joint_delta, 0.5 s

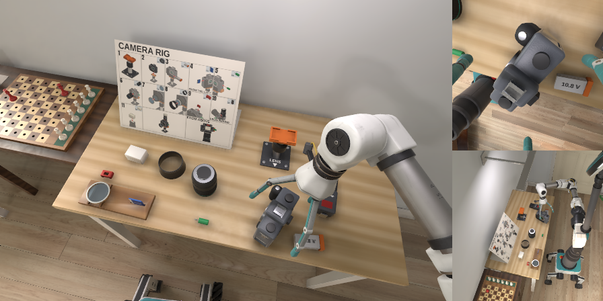R joints 60 85 -46 114 -77 101 -38, 366 -348 131, -17 17 -97, -39 -92 -10, 175, tips 0 -97 199, 83 48 200, -83 48 200. Torso joints 247. Base. Camera 146 -202 767, 53 4 -85, 11 -99 2

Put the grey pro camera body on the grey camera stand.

R729380338525430646670500t500500500i500500500m500500500 T499 B500500500
